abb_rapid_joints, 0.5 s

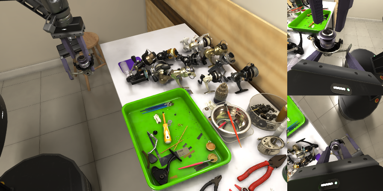R joints -67 59 -45 71 26 68 134, 502 174 213, 7 9 -99, -95 32 -4, 40. L joints 25 32 -2 106 37 58 34, 483 195 106, 9 -77 -63, -99 1 -15, 87. Torso joints 525. Camera 554 -554 660, 17 67 -72, 94 -33 -8
T_ROB_R: MoveAbsJ [-67.1,59.5,-45.2,70.7,25.5,68.2,134.1], vmax, fine, tool0;
T_ROB_R: g_MoveTo 40.4;
T_ROB_L: MoveAbsJ [24.9,31.6,-2.1,105.7,36.6,58.4,33.5], vmax, fine, tool0;
T_ROB_L: g_MoveTo 87.1;
Set_torso [524.9];

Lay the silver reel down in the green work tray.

T_ROB_R: MoveAbsJ [-68.2,45.7,-48.9,87.1,20.0,64.9,122.8], vmax, fine, tool0;
T_ROB_L: MoveAbsJ [24.0,31.8,-0.6,105.4,35.7,57.0,29.3], vmax, fine, tool0;
T_ROB_L: g_MoveTo 77.9;
